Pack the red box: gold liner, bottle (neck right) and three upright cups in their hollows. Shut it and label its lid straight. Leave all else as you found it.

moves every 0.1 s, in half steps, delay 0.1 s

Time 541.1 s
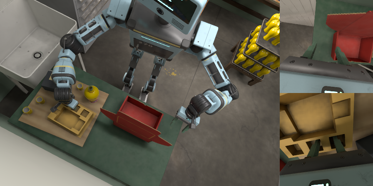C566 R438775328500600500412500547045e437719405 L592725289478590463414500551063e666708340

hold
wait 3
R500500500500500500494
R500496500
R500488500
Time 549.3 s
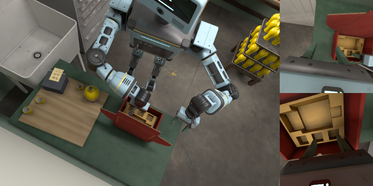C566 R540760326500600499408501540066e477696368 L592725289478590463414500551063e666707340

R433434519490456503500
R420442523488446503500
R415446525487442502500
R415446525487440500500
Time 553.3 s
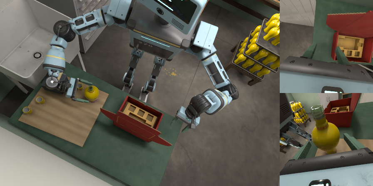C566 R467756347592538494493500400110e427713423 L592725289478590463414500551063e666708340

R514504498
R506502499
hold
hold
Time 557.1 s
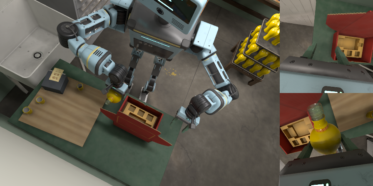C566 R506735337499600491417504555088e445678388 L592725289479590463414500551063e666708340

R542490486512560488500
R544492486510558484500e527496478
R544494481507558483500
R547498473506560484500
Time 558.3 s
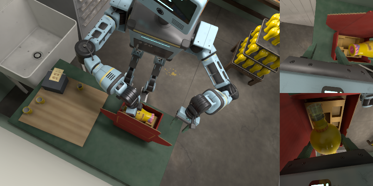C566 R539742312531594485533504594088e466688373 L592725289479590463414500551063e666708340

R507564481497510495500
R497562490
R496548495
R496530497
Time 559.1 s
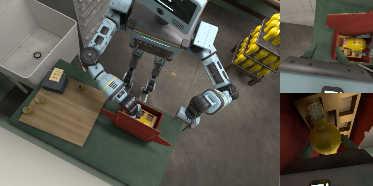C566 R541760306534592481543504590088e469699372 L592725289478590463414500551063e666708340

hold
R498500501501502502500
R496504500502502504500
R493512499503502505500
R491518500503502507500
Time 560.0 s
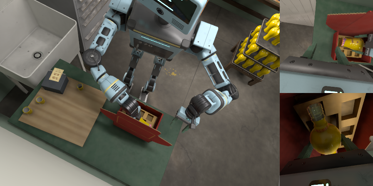C566 R540766306528594482544503589088e472700370 L592725289478590463414500551063e666708340

R505514497
R504516500
R502512499
R500508500
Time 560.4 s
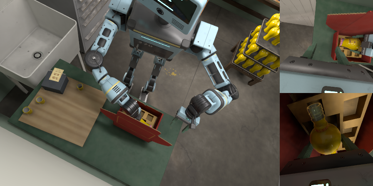C566 R541770305528594482544503590088e474703370 L592725289478590463414500551063e666708340

hold
hold
R500504500500500500510
R500500500500500500504
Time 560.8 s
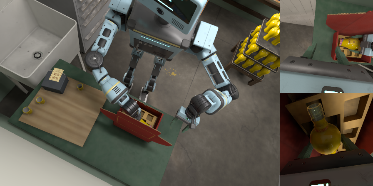C566 R541771305529594483545503589088e474703370 L592725289478590463414500551063e666708340

R501494502
R502484504e496482497
R503466507
R502448514
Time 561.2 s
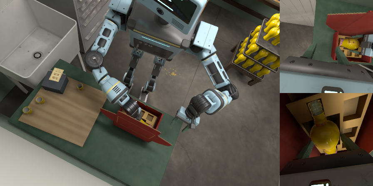C566 R541769305529594483544503590092e474702370 L592725289478590463414500551063e666708340

R499436525500494500500
R490434538501484502500
R472446553501472502500
R454460566500460500500
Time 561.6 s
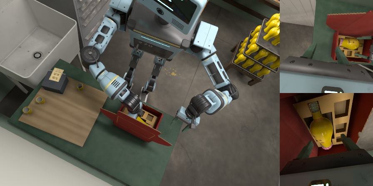C566 R541757311529594484540503592092e469694371 L592725289478590463414500551063e666708340

R439474576500452500500
R429482583500446500500
R425484585502442499500
R424488583502440499500
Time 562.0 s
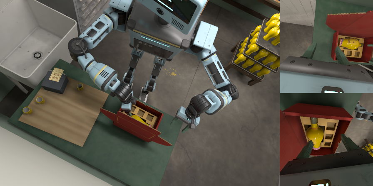C566 R529750326532594494507504600092e453692380 L592725289478590463414500551063e666708340

R422490577503440501500
R414494570501442502500
R409500559500442500500
R405504552500440500500e462498549
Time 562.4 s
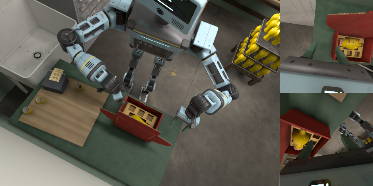C566 R512747343532594508465504594092e440692393 L592725289478590463414500551063e666708340

R403506547501440502500e467494547
R401506543499442503500
R397510540493450508500
R396512538485456514500
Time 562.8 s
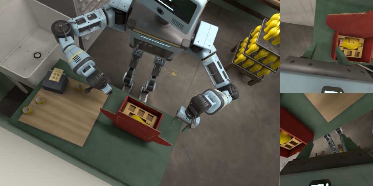C566 R491748353525595520429504570092e432692404 L592725289478590463414500551063e666707340

R397514534472466520500
R397516530461476525500
R395518526454482529500
R399520524452484530500
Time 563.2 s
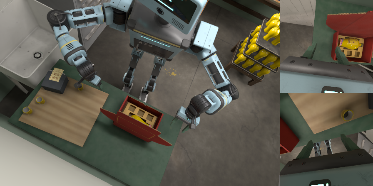C566 R469751361508600506412504548092e424692423 L592725289478590463414500551063e666708340

R414526519458488524500
R434534514467490518500
R456542506477494513500
R476544500488498508500
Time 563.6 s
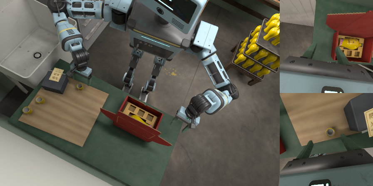C566 R450757365491596475408501538092e420693446 L592725289478590463414500551063e666708340

R489536496
R496524495
R499514498500500500500
hold
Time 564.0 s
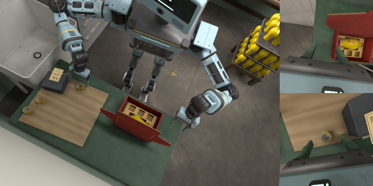C566 R447765365488595470407500537092e420695448 L592725289478590463414500551063e666708340

hold
hold
R499506498500500500464
R498512496
R499522494e499500489
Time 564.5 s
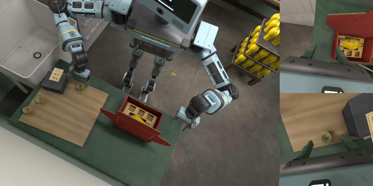C566 R447766365488595470407500537088e420695448 L592725289478590463414500551063e666707340

R499530494
R497530495
R498528496
R498520496
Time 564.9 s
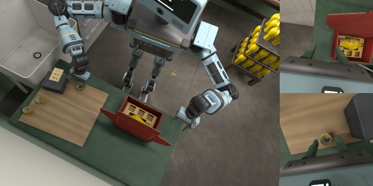C566 R446771364488595470407500537056e420696446 L592725289478590463414500551063e666708340

R499512498
R500506500
hold
hold
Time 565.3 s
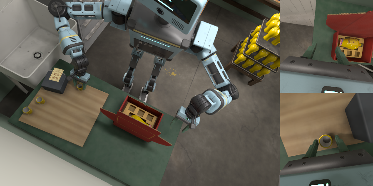C566 R446774363488595470407500537056e420697445 L592725289478590463414500551063e666708340

hold
R500500500500500500478
hold
hold
hold
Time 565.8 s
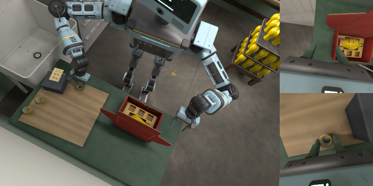C566 R446774363488595470407500537039e420697445 L592725289478590463414500551063e666708340

R500494500
R500488500500500500494
R510476497
R525464492
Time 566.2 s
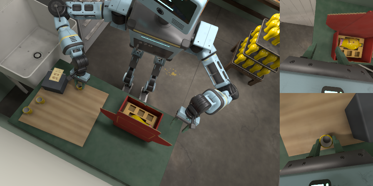C566 R446773363488595470407500537038e420697445 L592725289478590463414500551063e666708340

R546456480500498500500
R568456470
R585456464500496500500e508492425
R595458461e515490411
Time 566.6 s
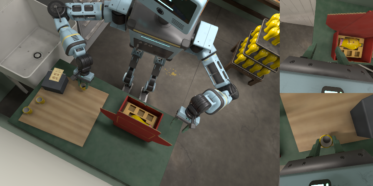C566 R455765359488595470407500536038e420696439 L592725289479590463414500551063e666708340

R598460460500496500500e522492403
R600462459502496499500e529492399
R599460457499496498500e538490400
R599458457499496498500e545486403
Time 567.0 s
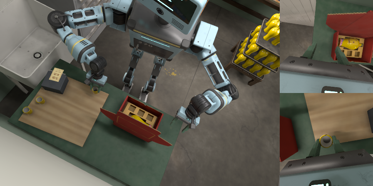C566 R476756351489595470406500534038e425695418 L592725289479591463414500551063e666708340

R600460459500496500500e554486403
R600460459500494500500e562482406
R600466459500494500500
R599468457500492500500
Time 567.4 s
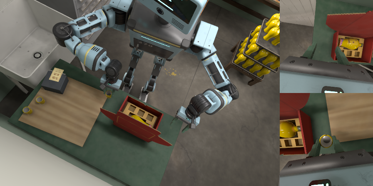C566 R497747342490595469405500530038e436691397 L592725289479590463414500551063e666708340

R599474457499488498500
R600486459499484498500
R601498461500484500500e580494440
R603506460500484500500e587498445
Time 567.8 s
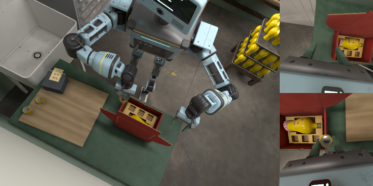C566 R519742332493595469403500522038e452690381 L592725289479590463414500551063e666708340

R604512459497484499500e589504451
R604512459497484499500
R603518460500486500500
R602514458499486498500
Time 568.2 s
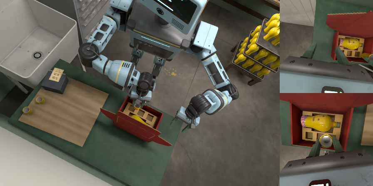C566 R541745324497595468401500511038e472690370 L592725289479591463414500551063e666708340

R589524464497486499500
R570534471498488501500
R548546479
R523552489499496498500
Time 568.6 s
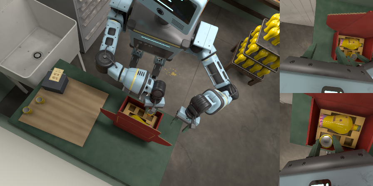C566 R560750316500595468400500501038e490693365 L593725289479590463414500551063e666708340

R509546496499498498500
R502534499
R500520500
hold
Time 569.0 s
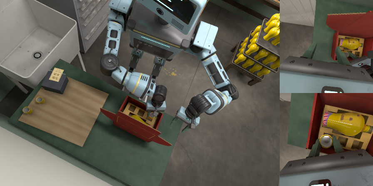C566 R564759314501595468400500500038e494699365 L592725289478590463414500551063e666708340

hold
hold
R500504500
R500510500
R501518502
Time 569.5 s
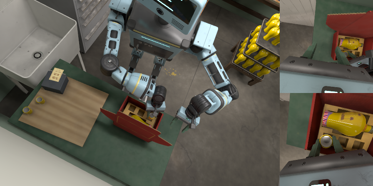C566 R564760314501595467400500500038e494700365 L592725289478590463414500551063e666708340

R501526502
R500532500
R500534500
R500530500
